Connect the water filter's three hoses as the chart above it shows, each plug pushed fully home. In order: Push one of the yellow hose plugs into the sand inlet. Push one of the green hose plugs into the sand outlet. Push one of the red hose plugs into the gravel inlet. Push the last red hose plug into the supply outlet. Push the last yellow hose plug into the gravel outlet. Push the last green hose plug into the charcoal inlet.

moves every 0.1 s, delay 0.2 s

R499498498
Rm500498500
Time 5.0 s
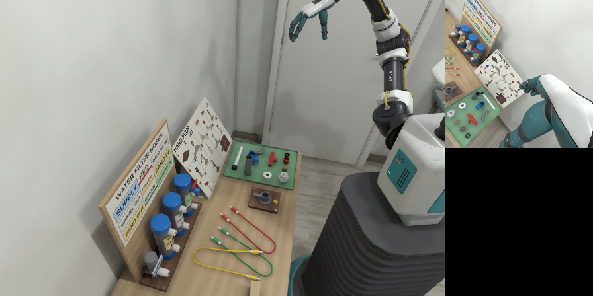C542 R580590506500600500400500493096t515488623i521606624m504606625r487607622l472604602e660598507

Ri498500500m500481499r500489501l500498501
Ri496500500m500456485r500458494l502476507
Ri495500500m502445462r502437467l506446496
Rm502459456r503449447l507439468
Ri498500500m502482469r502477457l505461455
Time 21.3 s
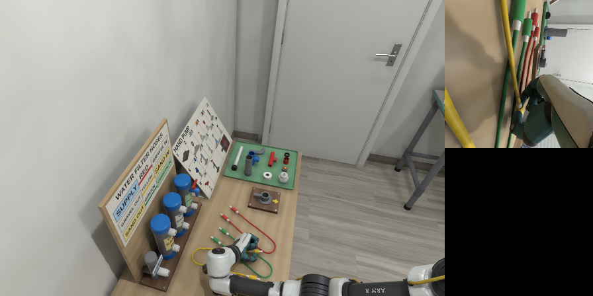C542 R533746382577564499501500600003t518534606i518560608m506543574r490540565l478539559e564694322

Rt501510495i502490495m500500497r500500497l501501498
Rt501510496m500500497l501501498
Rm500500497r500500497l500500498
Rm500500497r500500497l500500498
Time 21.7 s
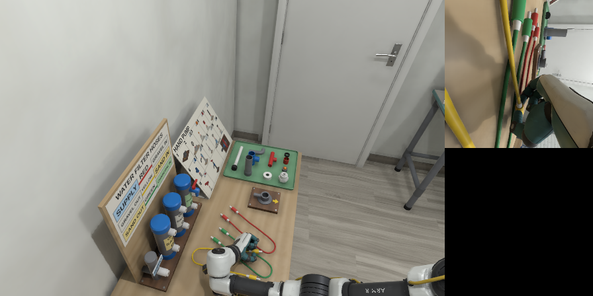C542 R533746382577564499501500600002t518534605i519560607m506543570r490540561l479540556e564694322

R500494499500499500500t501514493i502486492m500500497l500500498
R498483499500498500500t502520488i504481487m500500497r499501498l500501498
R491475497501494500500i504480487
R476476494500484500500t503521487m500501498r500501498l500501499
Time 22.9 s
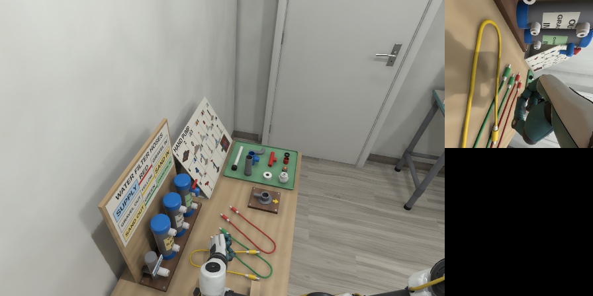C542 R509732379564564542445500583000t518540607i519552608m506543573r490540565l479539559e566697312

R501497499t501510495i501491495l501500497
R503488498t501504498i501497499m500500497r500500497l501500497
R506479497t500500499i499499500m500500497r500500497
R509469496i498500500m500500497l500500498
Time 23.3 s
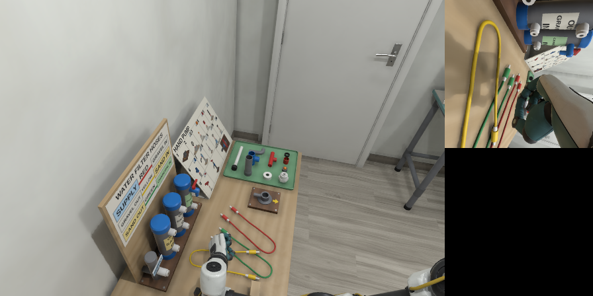C542 R509732380563565543444500583000t518542606i521551607m506543571r490540562l479539556e566697312

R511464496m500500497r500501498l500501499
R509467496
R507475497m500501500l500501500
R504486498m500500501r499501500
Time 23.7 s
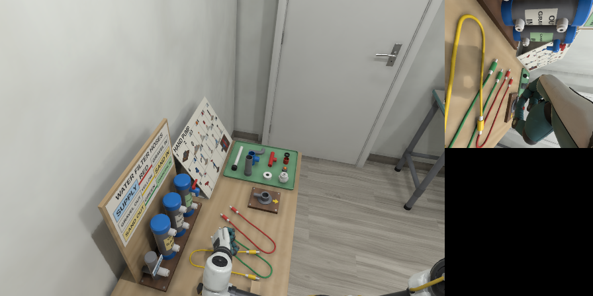C542 R512720379563565543444500583000t517540606i519552608m506544567r490541560l479540554e568699311

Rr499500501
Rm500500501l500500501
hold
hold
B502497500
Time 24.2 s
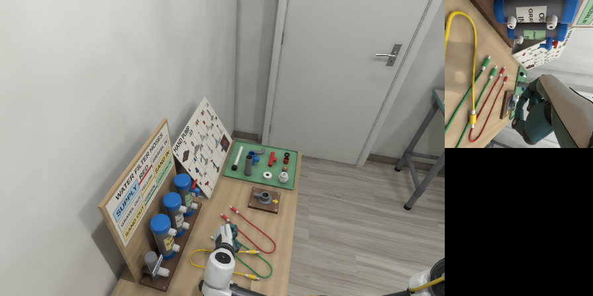C542 R513715378563565542444500583000t517540606i519552608m506544568r490541560l479540555e569699311

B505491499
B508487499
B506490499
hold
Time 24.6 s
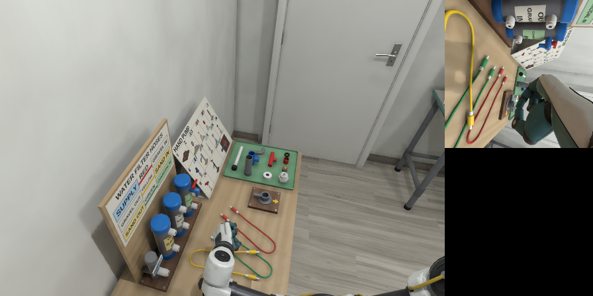C542 R513715380564564543444500583000t517540606i519552608m506544568r490541561l478540555e568699313

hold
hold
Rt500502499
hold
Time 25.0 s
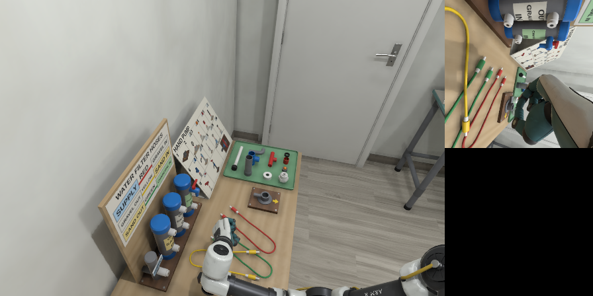C542 R512715383564565542445500583000t517540606i519552608m506544568r490541561l478540555e567699315

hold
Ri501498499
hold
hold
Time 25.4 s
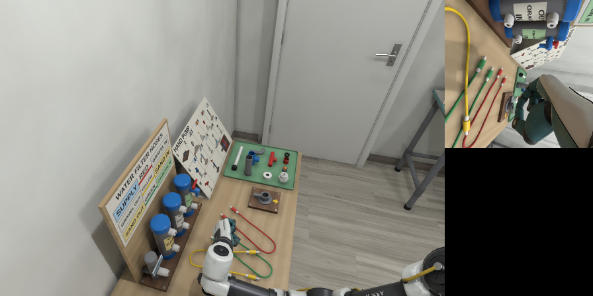C542 R512716383564565542445500583000t517540606i519552608m506544568r490541561l478540555e567699316

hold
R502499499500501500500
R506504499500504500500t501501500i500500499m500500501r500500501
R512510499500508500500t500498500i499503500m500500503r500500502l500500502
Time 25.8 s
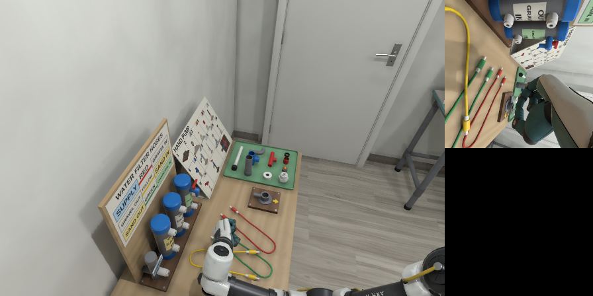C542 R512715383564565542445500583000t517540606i520552607m506544568r490541561l478540555e567699315

R520517499500514500500t500487501i498514501m500500505r500499505
R526522499500518500500i498515501m500500505
R528524499500520500500t500488502i498512500l500500502
R527522500501518500500t500495500
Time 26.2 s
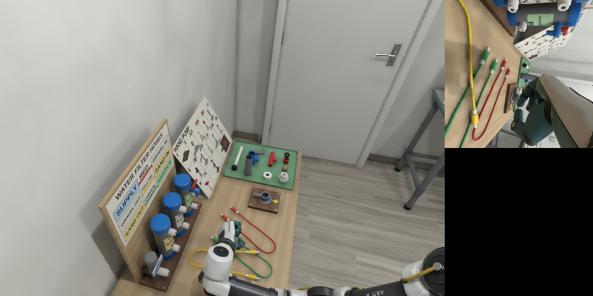C542 R518721383569565533457500590003t517534606i519560608m506544572r490540564l478540557e568700317

R522517500501515500500
R515512499500511499500l501499501
R508505498
R503501499500502500500
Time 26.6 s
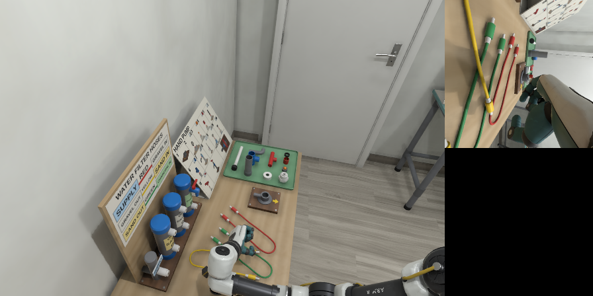C542 R528730383575564516480499598015t517526607i517568608m506544574r490540566l478540558e571700320

Rl500499501
hold
hold
R501508499500504500500
R501518499500509500500
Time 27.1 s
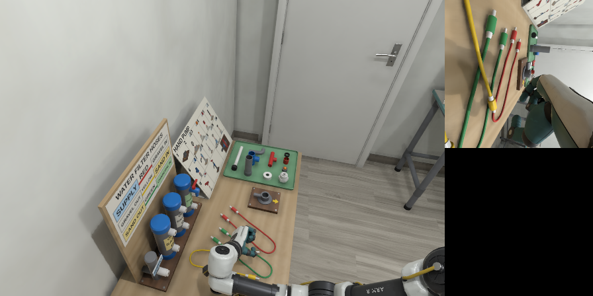C542 R530731382576564513483500599015t517526606i517568608m506544574r490540566l478539560e570700321

R502526499500513500500
R501528499500513500500
R501523499500508501500
R501516499500503501500t500505500i500495500
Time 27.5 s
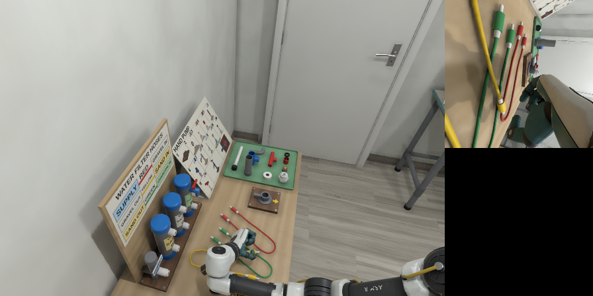C542 R530738382577564505494500600015t517526606i517568608m506544574r490540566l478539560e567697323

R502507498
Ri501495500
Ri501495500
Ri500495500
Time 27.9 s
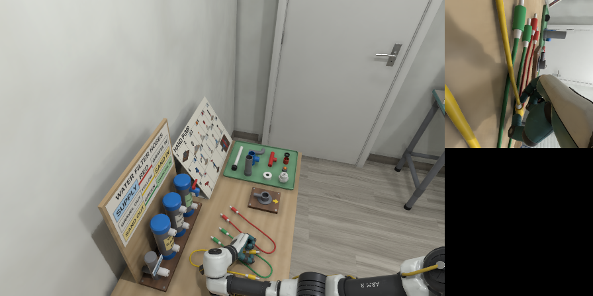C542 R530746382577564499501500600010t517529606i517565608m506544574r490540566l478539560e563694324

Rt500501500i500495500
Rt500503500i500495500
Rt500504500i500497500
Rt501504498i501495498m500500499l501501499
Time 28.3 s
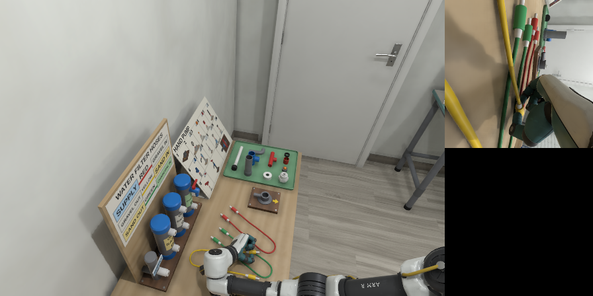C542 R530746382577564499501500600005t517531607i518560608m506544574r490540566l478539560e563695324

Rt501510495i502490494m500500497r500500497l501501497
Rt502514492i503486491
Rm500500497r500500497l501500497
Rm500500497r500500497l501500498
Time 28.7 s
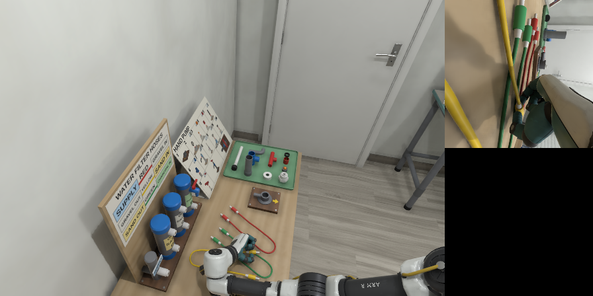C542 R530746382576564499501500600003t517533606i518558608m507544573r490540565l479539559e563695324

Rm500500497l500500498
R500499499m500500497r500500497l500500498
hold
Ri502486492m500500497r500501497l500501498
R500492499
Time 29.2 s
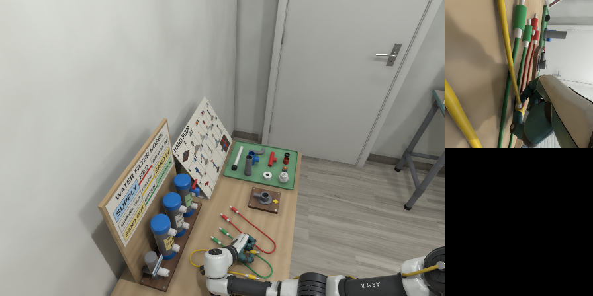C542 R530746382577564499501500600003t518533606i519558608m507544568r490540561l479540555e563694324

R498481499500498500500m500500497r500501498l500501498
R488475497500492500500
R473476494500481500500
R461480491500473500500t502511495i498488493m500501498r500501499l500501499
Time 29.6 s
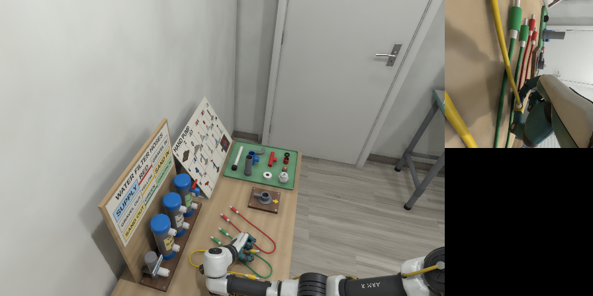C542 R530743382576564500500500600001t517534606i522558609m507544565r490541558l478541553e564695324

R456483490501469500500t502509496i498489494
R457485491501467500500t502511495i500487492m500501499r500501499
R460486491500465500500t502513493i503485491r500501499
R465487492500465500500r500502499
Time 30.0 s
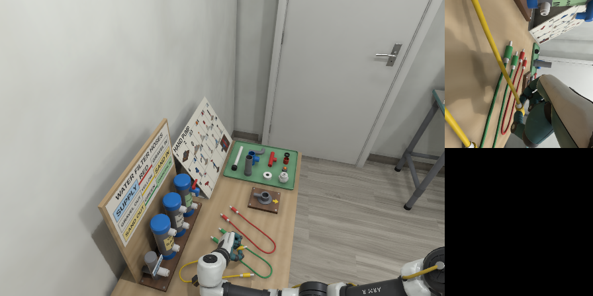C542 R516735380572564525468500595003t517534607i518559609m507545562r490541557l478542551e563696317

R469488493500466501500
R473490493500466501500
R476491493500466501500
R478491494500467500500
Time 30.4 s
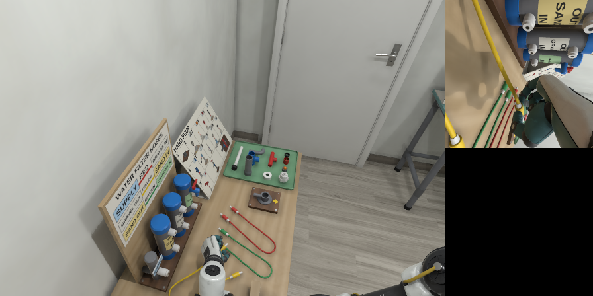C542 R500730378553564555428501569003t517534606i520558609m507545562r490543556l478542551e567699311

R479491494500466500500
R481492495500466501500
R483493496500466501500
R484493497500467501500
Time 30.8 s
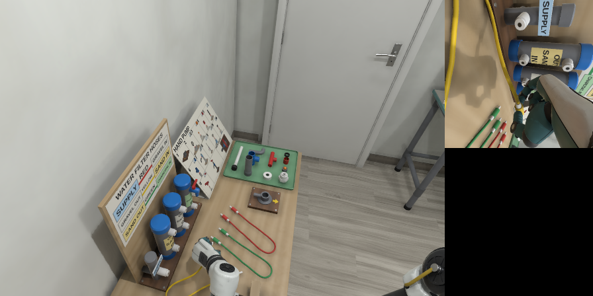C542 R489727376522564573404501528002t517534606i520558609m507545562r490543556l478542551e574704308

R486494497500467500500
R488495498500467500500
R490495497500466500500t501513493
R493496498500466500500
